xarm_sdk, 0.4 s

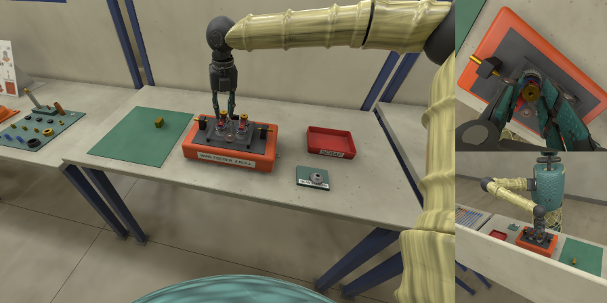R 727 -75 149, 0 0 -100, 1 -100 0, 32. Base. Head -7 44. Camera 132 -11 532, 71 -9 -70, -13 -99 0
arm.set_servo_cartesian([726.5, -75.0, 149.4, 179.9, 0.1, 0.5])
arm.set_gripper_position(240)
base.move(0.0, 0.0, 0.0)
head.move(-7.4, 44.1)

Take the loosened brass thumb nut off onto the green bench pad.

arm.set_servo_cartesian([726.3, -74.5, 150.3, 179.9, -0.3, -48.7])
base.move(0.1, 0.0, 0.0)
